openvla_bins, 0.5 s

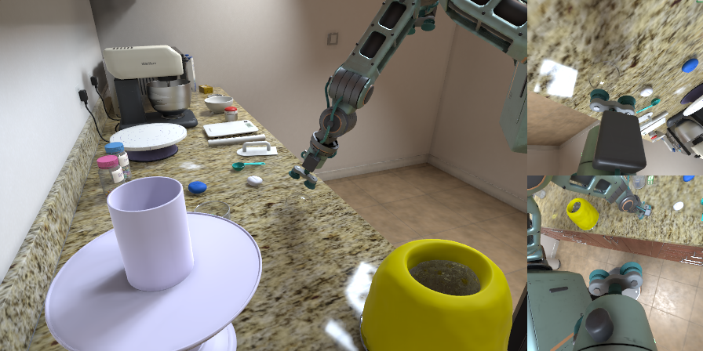R 397 -377 852, -28 95 -15, -70 -9 70, 40. L 100 12 869, -37 73 57, -82 -55 16, 40. Camera 1384, -2 -90 -44

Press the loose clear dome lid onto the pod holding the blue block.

128 128 128 128 128 128 255 128 131 131 128 128 128 255
